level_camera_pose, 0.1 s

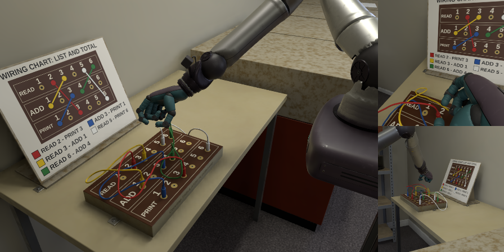R -102 437 705, -28 74 -61, -91 0 42, 10, tips 17 29 106, 17 65 108, 6 43 74, -10 40 66, -21 39 60. Base. Camera 612, 0 52 85, 100 0 0
R475609426472574439409500542010t500500500i500500500m500500500r500500500l500500500 B500500500

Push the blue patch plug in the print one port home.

R480609419460574446420500560010m500500499r500500499
